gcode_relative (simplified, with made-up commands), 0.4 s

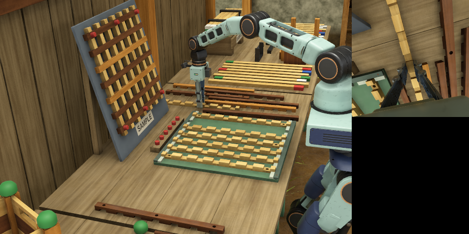R 614 -347 25, 0 0 -100, -1 -100 0, 21. Base. Camera -4 1531 873, 33 -84 -42, -94 -34 -6

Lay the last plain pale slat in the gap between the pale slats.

G91 G1 X-10.4 Y0.1 Z46.5 A0.0 B0.0 C0.0 S11.1
